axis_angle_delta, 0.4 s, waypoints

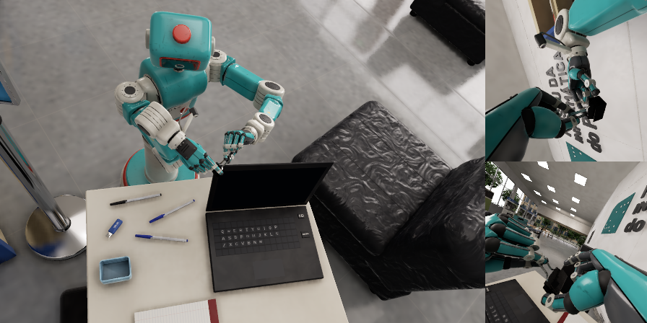R 435 -139 327, 54 50 -68, 83 -16 54, 31, tips 10 3 82, 10 59 83, 4 29 48, -6 27 42, -14 25 38. L 437 -105 334, 61 -79 -8, 44 43 -79, 0, tips 10 -25 82, 11 -36 83, 4 -29 46, -6 -27 41, -14 -27 37. Camera 678 -427 994, -28 45 -85, 60 77 21

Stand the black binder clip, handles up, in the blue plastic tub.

right position: -1.1 -2.3 0.5; gripper: 3.0; thumb: 0.0 0.0 0.0; index: -0.1 0.0 0.0; middle: 0.0 0.0 0.0; ring: 0.0 0.0 0.0; little: 0.0 0.0 0.2
left position: 0.1 0.0 0.1; rotation: 0.37 -0.93 0.03 0.9; gripper: 0.1; thumb: 0.1 -0.5 -0.1; index: 0.0 0.5 -0.2; middle: 0.0 0.0 0.0; ring: 0.0 0.0 -0.1; little: 0.0 0.0 0.0
